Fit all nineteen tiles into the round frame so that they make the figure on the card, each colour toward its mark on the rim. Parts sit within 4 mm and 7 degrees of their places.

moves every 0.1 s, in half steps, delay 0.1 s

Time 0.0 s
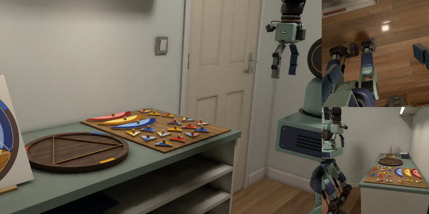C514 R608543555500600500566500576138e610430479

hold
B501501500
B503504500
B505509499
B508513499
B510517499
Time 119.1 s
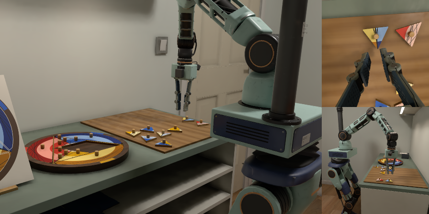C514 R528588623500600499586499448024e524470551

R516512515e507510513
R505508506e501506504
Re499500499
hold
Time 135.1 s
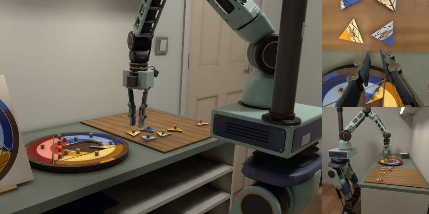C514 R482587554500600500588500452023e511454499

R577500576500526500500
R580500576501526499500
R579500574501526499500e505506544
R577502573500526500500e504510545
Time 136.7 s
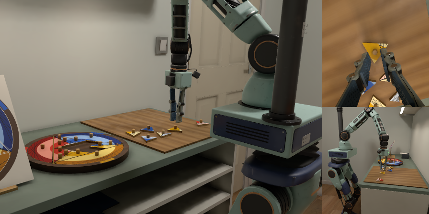C514 R517592586500600500563500423023e515458526

R499532501
R500524500
R500514500
R500506500
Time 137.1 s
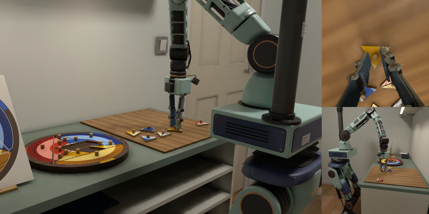C514 R516598586500600500563500423023e514461528

hold
hold
R500500500500500500483
hold
hold
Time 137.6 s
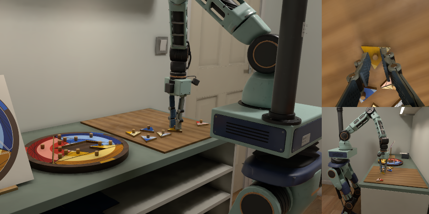C514 R516598586500600500563500423020e514461529

hold
hold
hold
R500500500500500500496
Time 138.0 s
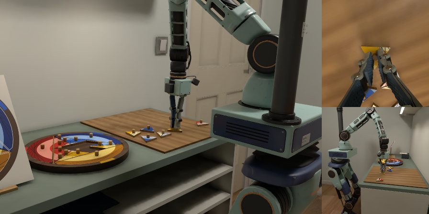C514 R516598586500600500563500423010e514461529

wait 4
R500486500
R496470496500496500500
R484454482500484500500
R470450468501466499500
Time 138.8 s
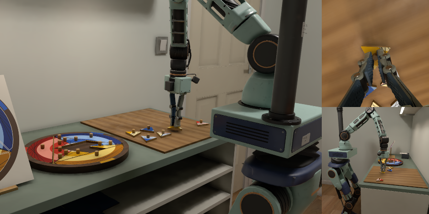C514 R516594586500600500565500424010e516457525

R457462453501448499500
R449478447500434500500
R447490445499430499500
R446496444499428499500
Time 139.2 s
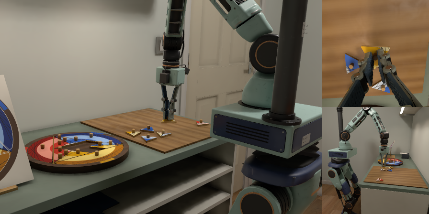C514 R507587577500600501588500452010e518452517

R446500444500428500500
R446500444499428501500e501494477
R447500445499430501500
R446500444500430500500
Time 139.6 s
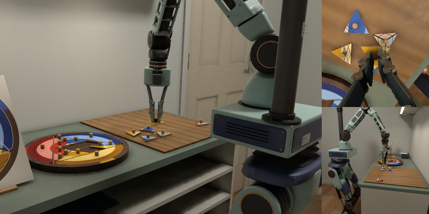C514 R494586563500600500599500512010e519449511

R446500444500430500500
R445500442499428501500
R446500444499428501500
R447500445500430500500
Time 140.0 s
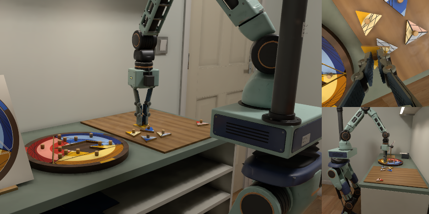C514 R482586551500600500578500563010e519449507

R447500442500430500500
R447500442500428500500
R447500445500428500500
R446500444500430500500
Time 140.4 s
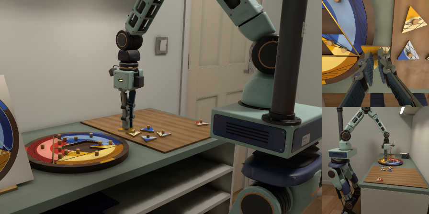C514 R470586538501600500533500594010e517450505

R447502445499430501500
R446502444499428501500
R447506445501430501500
R450510448501434501500e477520486
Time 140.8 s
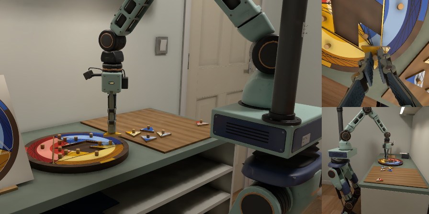C514 R459587528501600500485500599010e514452504

R457520453499446501500
R466526463499462501500
R480526481500480503500
R493522493
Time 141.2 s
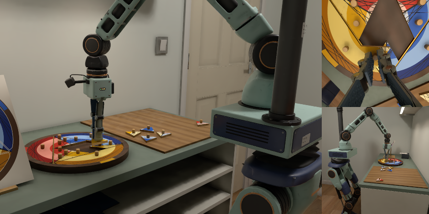C514 R449591518500600500447500585010e509457502

R499512499500500500500
hold
R500500500500500500500
hold
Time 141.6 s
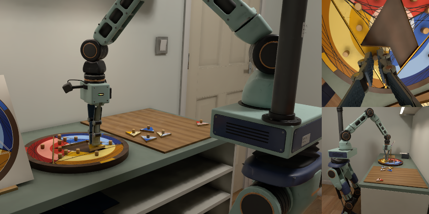C514 R448594517500600500444500583010e507459502

R500500500
R499502499
R497506500501500499500
R499510501
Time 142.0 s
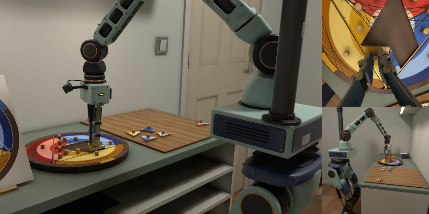C514 R448594517500600500444500583010e507459502

R500512500
R503510500
R506508500
hold
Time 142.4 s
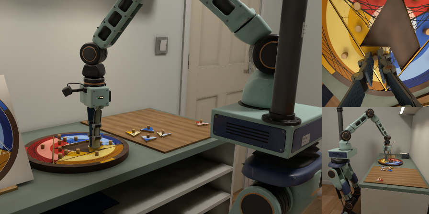C514 R448596517500600501444499583010e506461502

R503502500
R500502500
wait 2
R500502500500500500513
hold
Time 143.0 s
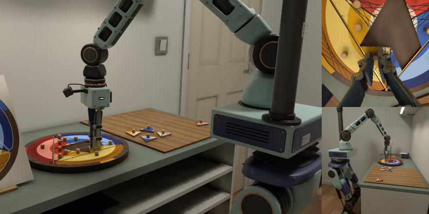C514 R449597517500600501444499583010e506461502

hold
hold
hold
hold
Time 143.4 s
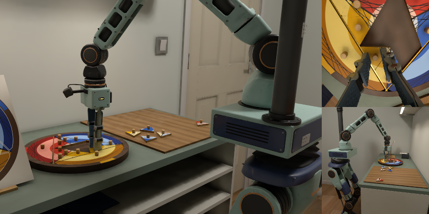C514 R449597517500600501444499583024e505461502

R501492501
R501478501
R509466516500508500500
R524458541500524500500
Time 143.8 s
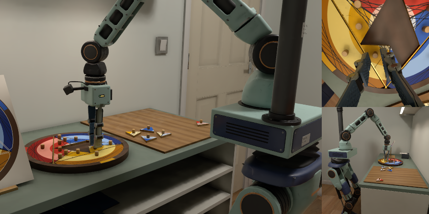C514 R449594517500600501445499583024e507459502

R540464564499540499500
R550478581499556499500
R555492590500564500500
R557498595500566500500
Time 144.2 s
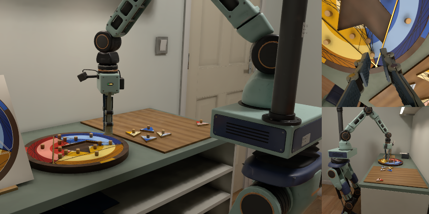C514 R459587532501600500476500597024e513454506

R557498595500566500500
R557500592500564500500
R557500592500564500500
R557500595500566500500e504506529
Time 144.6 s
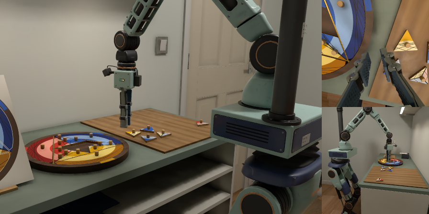C514 R473587555500600500533500594024e517452515

R555502593500566500500e500508527
R557502592500564500500
R552504583501558499500
R542506570501548499500
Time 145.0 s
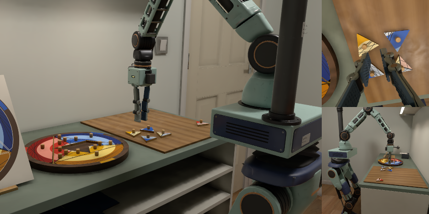C514 R485588575500600500573500568024e518454522

R529510547500532500500
R516512529501514501500
R507512513
R501506501501500499500
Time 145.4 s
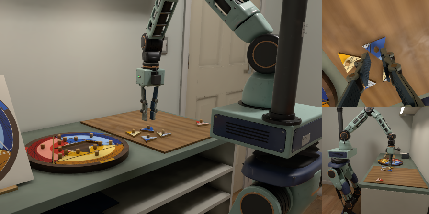C514 R490590582500600500582500557024e518457527

hold
R500500500
hold
R500506500
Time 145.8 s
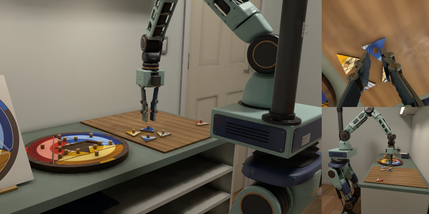C514 R490590582500600500583500556024e517457526

R501514501
R500524503
R500532503
R501530501
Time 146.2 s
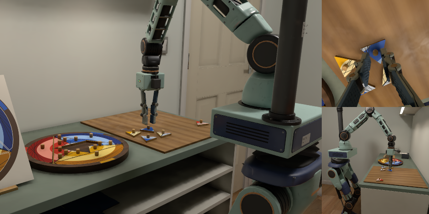C514 R490595583500600500582500557024e515460529

R500520500
R500512500
hold
R500500500
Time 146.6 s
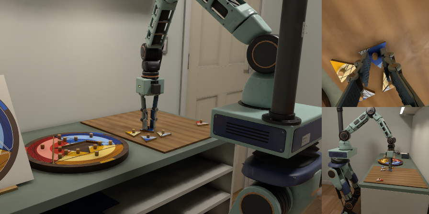C514 R490598583500600500582500557024e515462530

R500498500500500500483
hold
hold
hold
hold
